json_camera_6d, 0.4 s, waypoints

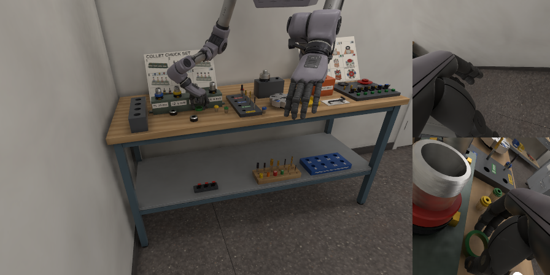R -37 -166 1313, 4 87 50, 99 1 -11, 39, tips 15 17 124, 23 71 125, 5 72 125, -11 40 61, -27 38 56. L 256 -89 681, 5 87 49, 57 -43 70, 96, tips 15 12 123, 26 -105 124, 5 -106 125, -16 -106 122, -40 -102 103. Base. Camera 1357, -5 -87 -49
{"right": {"position": [-0.037, -0.166, 1.313], "rotation": [0.097, -0.499, 0.861, 0.994, 0.010, -0.106], "gripper": 0.039, "thumb": [0.015, 0.017, 0.124], "index": [0.023, 0.071, 0.125], "middle": [0.005, 0.072, 0.125], "ring": [-0.011, 0.040, 0.061], "little": [-0.027, 0.038, 0.056]}, "left": {"position": [0.256, -0.089, 0.681], "rotation": [-0.822, -0.245, 0.514, 0.567, -0.432, 0.702], "gripper": 0.096, "thumb": [0.015, 0.012, 0.123], "index": [0.026, -0.105, 0.124], "middle": [0.005, -0.106, 0.125], "ring": [-0.016, -0.106, 0.122], "little": [-0.040, -0.102, 0.103]}, "base": [0.000, 0.000, 0.000]}

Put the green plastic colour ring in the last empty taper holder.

{"right": {"position": [-0.058, -0.249, 1.262], "rotation": [0.270, -0.490, 0.829, 0.962, 0.096, -0.257], "gripper": 0.024, "thumb": [0.016, 0.031, 0.122], "index": [0.023, 0.065, 0.124], "middle": [0.005, 0.065, 0.123], "ring": [-0.011, 0.041, 0.057], "little": [-0.027, 0.039, 0.052]}, "left": {"position": [0.255, -0.089, 0.682], "rotation": [-0.822, -0.245, 0.514, 0.567, -0.432, 0.701], "gripper": 0.096, "thumb": [0.015, 0.012, 0.123], "index": [0.026, -0.105, 0.124], "middle": [0.005, -0.106, 0.125], "ring": [-0.016, -0.106, 0.122], "little": [-0.040, -0.102, 0.103]}, "base": [0.000, 0.000, 0.000]}
